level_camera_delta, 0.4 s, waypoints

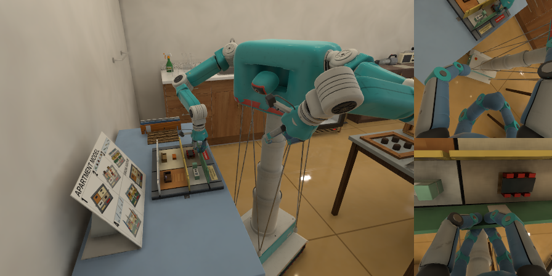R -50 589 1015, 0 100 8, 56 -7 83, 8, tips 0 -11 122, 12 0 122, 0 11 123, -11 0 123. L 192 286 547, -23 76 61, -28 -65 71, 72, tips 0 102 102, 33 0 123, 0 17 79, -33 0 123. Base. Camera 681, -1 46 89, 100 2 0

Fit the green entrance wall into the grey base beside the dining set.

R501506501500499499492t500505497i494497497m501494497r506498497 L500500500500500500499t500500500i500500500m500500500r500500500 B500500500
